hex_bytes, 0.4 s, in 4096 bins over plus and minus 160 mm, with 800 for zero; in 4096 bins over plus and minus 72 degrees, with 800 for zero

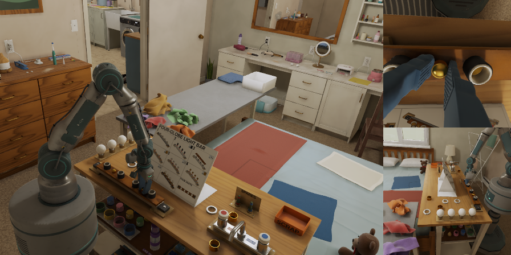R -174 1004 1231, -6 100 8, -60 -10 79, 22. Base. Camera 1863, 3 46 89, 100 -7 0

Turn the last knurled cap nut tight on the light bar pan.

78E7D37FD7FA76FD4ADD1800800800
